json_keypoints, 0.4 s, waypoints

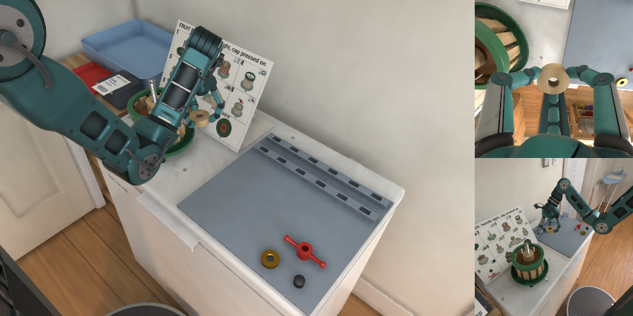R 443 188 211, 0 0 -100, -19 -98 0, 46, tips 0 -32 152, 27 16 151, -26 15 152. Base. Camera 88 -459 789, 42 57 -71, 81 -59 1
{"arm": {"points": [442.3, 188.6, 330.6, 448.9, 220.9, 210.5, 436.2, 156.1, 210.6], "thumb": [0.0, -32.2, 151.7], "index": [27.1, 15.6, 151.5], "middle": [-26.5, 15.3, 151.8]}, "base": [0.0, 0.0, 0.000]}

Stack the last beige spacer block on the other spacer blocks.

{"arm": {"points": [411.1, 334.7, 397.3, 416.1, 360.3, 277.5, 406.3, 310.1, 277.2], "thumb": [0.0, -23.1, 149.1], "index": [17.1, 7.6, 147.5], "middle": [-16.5, 8.3, 147.8]}}
